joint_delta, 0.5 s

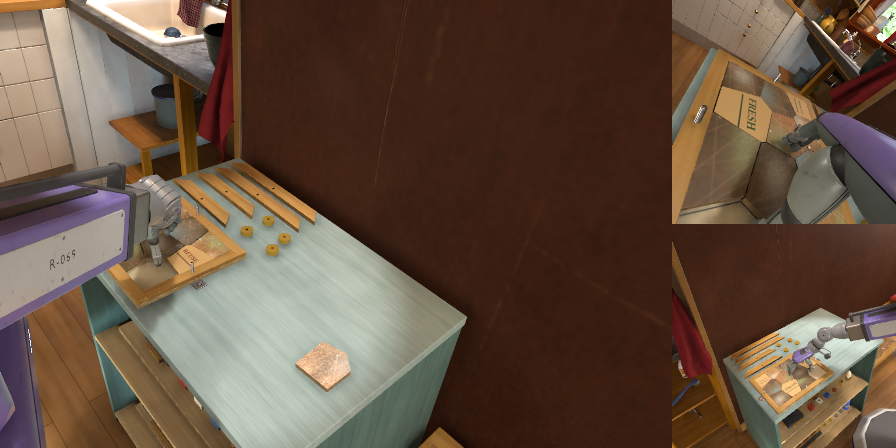R joints -51 68 42 33 -33 -48, 373 504 29, 3 9 -100, 23 97 9, 89, tips 15 -6 122, 24 98 121, 7 99 123, -9 31 76, -18 32 68. Torso joints 696. Base. Camera 215 -376 719, 46 67 -58, 86 -50 10

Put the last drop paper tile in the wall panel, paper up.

R499502503498499503501t500500500i500501500m500500500r500501502l500501502
